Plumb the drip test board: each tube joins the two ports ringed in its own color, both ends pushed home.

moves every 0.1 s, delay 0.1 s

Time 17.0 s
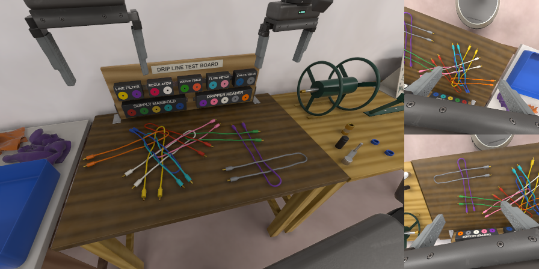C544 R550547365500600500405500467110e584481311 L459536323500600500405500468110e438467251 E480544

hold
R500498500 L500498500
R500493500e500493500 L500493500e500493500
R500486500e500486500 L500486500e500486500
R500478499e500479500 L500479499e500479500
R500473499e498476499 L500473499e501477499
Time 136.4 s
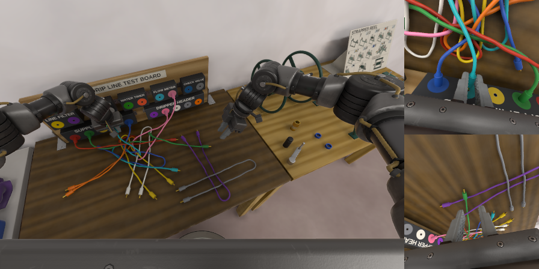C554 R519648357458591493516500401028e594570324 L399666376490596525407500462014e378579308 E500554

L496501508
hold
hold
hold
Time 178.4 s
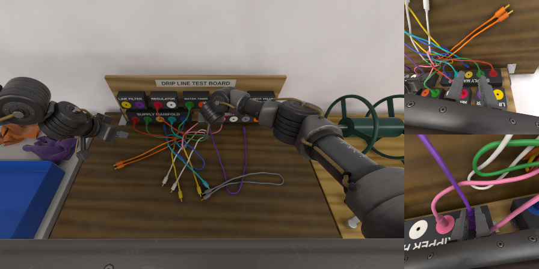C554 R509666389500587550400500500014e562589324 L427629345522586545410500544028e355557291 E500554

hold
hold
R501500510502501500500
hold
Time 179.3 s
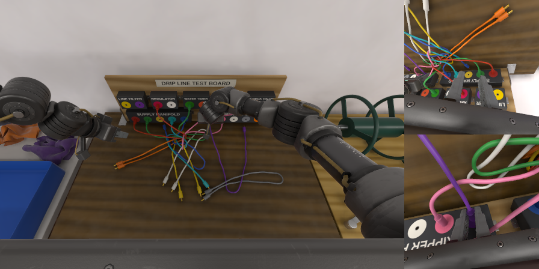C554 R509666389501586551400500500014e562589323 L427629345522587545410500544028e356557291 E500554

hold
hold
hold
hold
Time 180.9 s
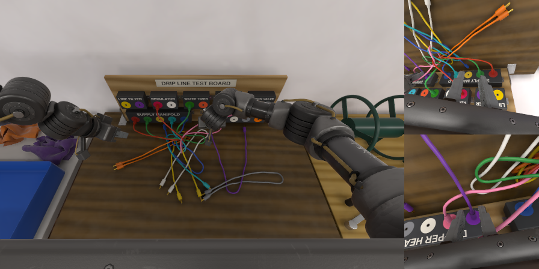C555 R509659373496585552400500492028e573589322 L427629344522587545410501544028e356557290 E500554

R500478448499480499500e526495499
R499475456500478499500e524489501
R498474466500478499500e522478506
R497476473500478500500e521476505
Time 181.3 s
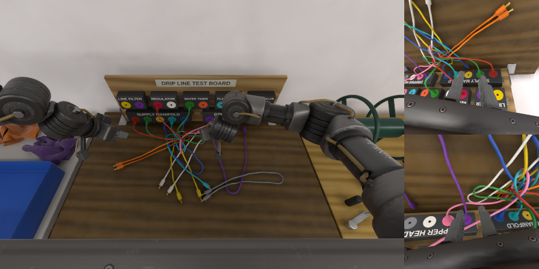C555 R508650356482585550406500466028e582585322 L427629344522587545410501544028e355557290 E500554

R495482478500478500500
R492489481500478501500
R490495484501478501500
R488500485501478502500e516513490
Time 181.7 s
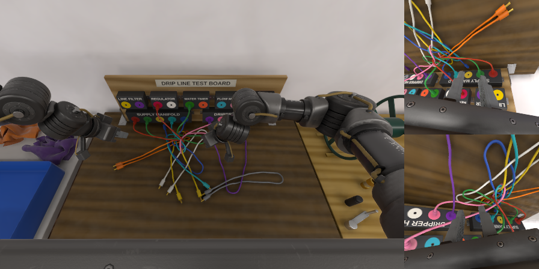C555 R505645348468584543420500440028e589582322 L427629344522587545410501544028e355557290 E500554

R487502487502478502500
R487503487501478502500
R487503488502479502500
R487504486501478502500
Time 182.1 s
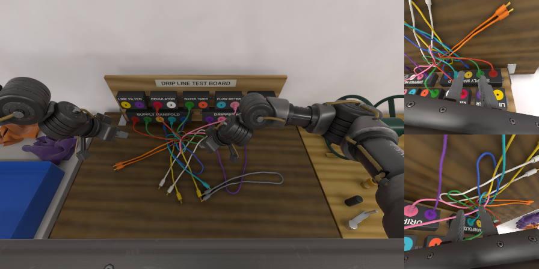C555 R501646344457583535437500422028e593586319 L427629344522587545410501544028e355557290 E500554

R487504487501478503500
R487503487501478503500
R487504487501479503500
R487504486501479503500
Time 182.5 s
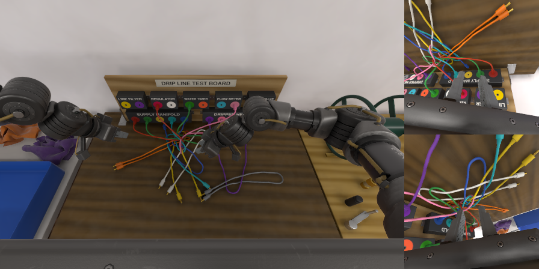C555 R495647338445581521465500406028e595589317 L427629344522587545410501544028e355557290 E500554

R488504486500478502500
R488503487500478502500
R488503487500478503500e491496505
R488504487500479503500
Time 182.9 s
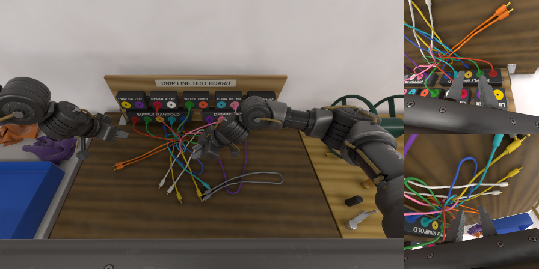C555 R490649333439579504494500400028e593589318 L427629344522587545410501544028e356557290 E500554

R488504487500479503500
R488504487500478502500
R488504487499478502500
R488504487499478502500
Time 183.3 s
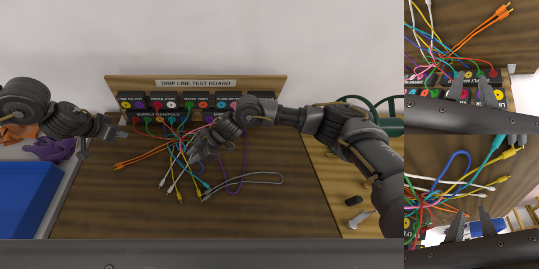C555 R486650329438577488519500402028e589588319 L427629344522587545410500544028e355557290 E500554

R489504487499479503500
R489504487499479503500
R489504487499479502500
R488504488499479502500
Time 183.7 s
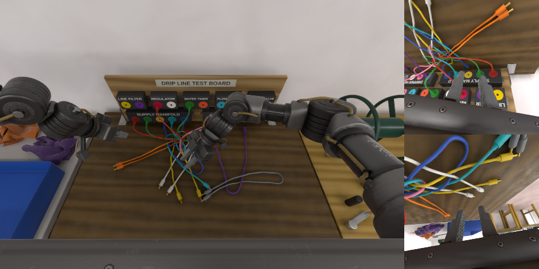C555 R481652324441575469546500411028e580586322 L427629344522587545410500544028e356557290 E500554

R488506487498479502500
R487510486498478502500
R488516486498481501500
R489524488499488501500
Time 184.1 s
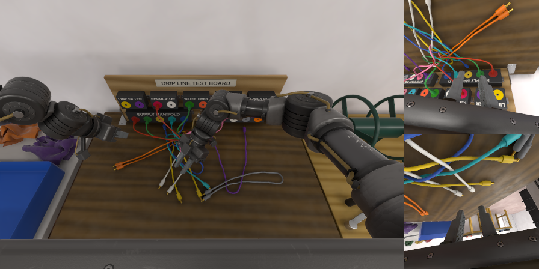C555 R476656318451572451571500430028e562583325 L427629344522587545410500544028e356557290 E500554

R492527489500494500500
R495523492
R497514496
hold
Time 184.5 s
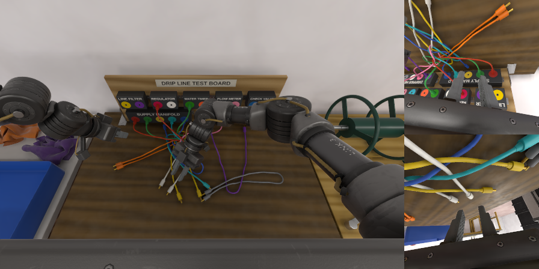C555 R474664315454572448575500434028e555587323 L427629344522587545410501544028e356557290 E500554

hold
hold
R494505494502500498497
R488511488504500497500
R482518482506500495500
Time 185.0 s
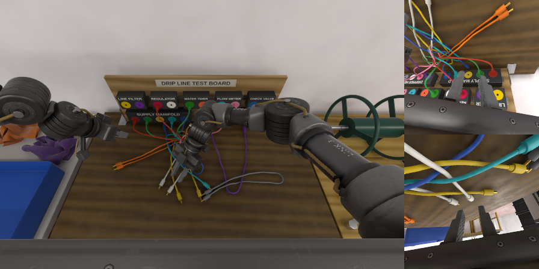C555 R473665315455573449575500434028e554587323 L427629344522587545410501544028e356557290 E500554

R482521482506500495500
R486523485505500496500
R493522492
R498517498501500499500
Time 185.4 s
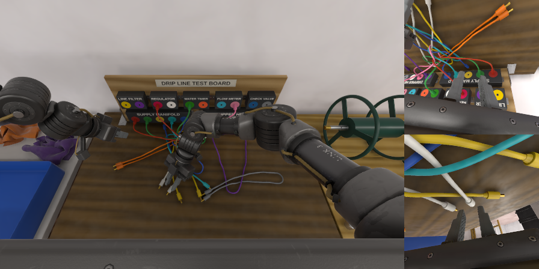C555 R466674308460579454575500434025e547592319 L427629344522587545410501544028e356557290 E500554

R500512500
R500506500
R500503500
R503501503
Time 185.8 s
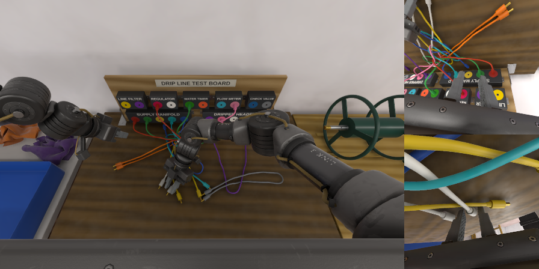C555 R466678307460579454575500434025e544593318 L427629344522587545410500544028e355557290 E500554

R506501506
hold
hold
hold
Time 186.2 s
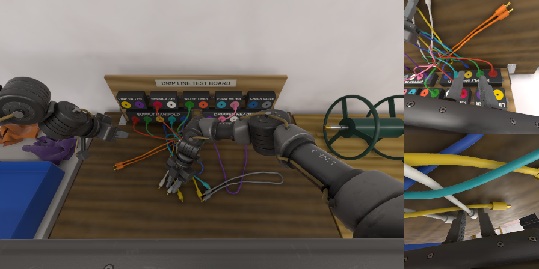C555 R467679309460579454575500434025e545593318 L427629344522587545410501544028e355557290 E500554

hold
hold
hold
hold
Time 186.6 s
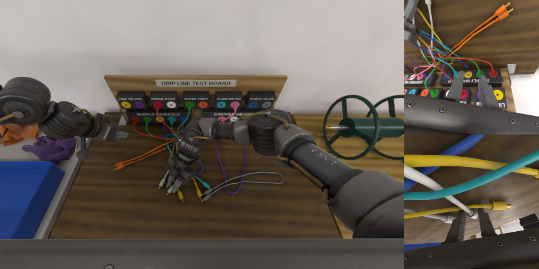C555 R467679309460579454575500434025e545593318 L427629344522587545410501544028e356557290 E500554

hold
hold
hold
hold
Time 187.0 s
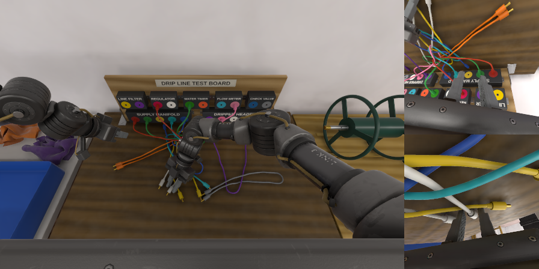C555 R467679309460579454575500434025e545593318 L427629344522587545410501544028e356557290 E500554

hold
hold
hold
R501500501500501500500
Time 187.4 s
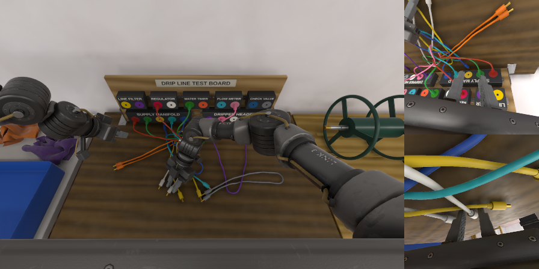C555 R467679309460579454575500434025e545593318 L427629344522587545410501544028e356557290 E500554

R501500501499503501500
R502501501
R502501501499503501500
R501501501499502501500
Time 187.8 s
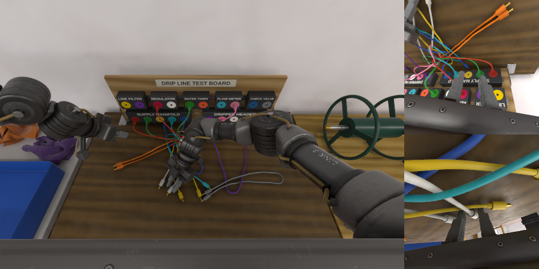C555 R467679309458579455573500432025e547594318 L427629344522587545410501544028e356557290 E500554

hold
hold
R500500500500500500475
hold
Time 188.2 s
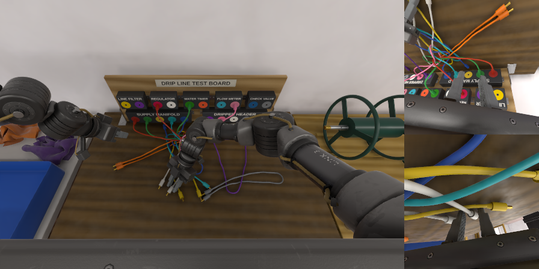C555 R468679309457578455572500431025e548595318 L427629344522587545410501544028e356557290 E500554

hold
hold
hold
hold
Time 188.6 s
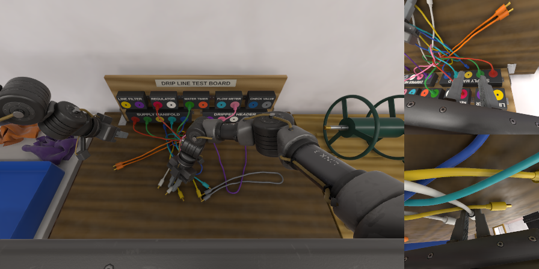C555 R468679309457578455572500431014e548595318 L427629344522587545410501544028e356557290 E500554

R501489500e505492505
R504477499500501500500e515487509
R517466498500505500500
R533462496500510500500
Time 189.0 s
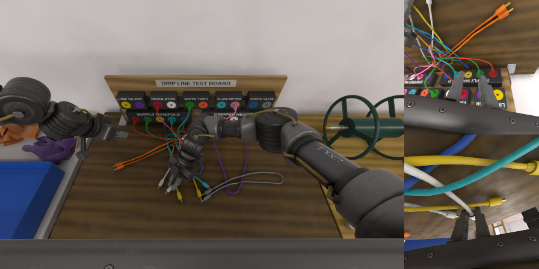C555 R469674309456578455572500430014e550592319 L427629344522587545410501544028e356557290 E500554

R546465497500515500500
R551470498499517501500
R549479500499519501500
R546486504499520502500
